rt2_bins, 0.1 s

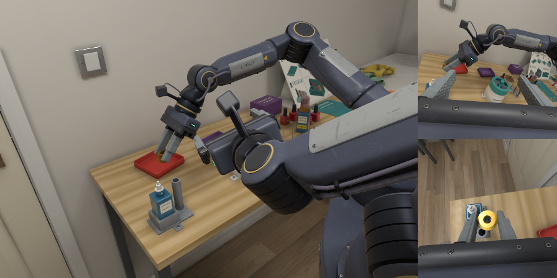R 587 58 184, 31 55 -77, 87 -49 0, 33. L 368 122 323, 63 -76 -16, -70 -65 30, 110. Base. Camera 162 572 564, 43 -77 -47, -89 -45 -7

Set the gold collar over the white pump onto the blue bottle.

0 125 139 127 128 127 136 202 128 128 128 128 128 128 0 128 128 128
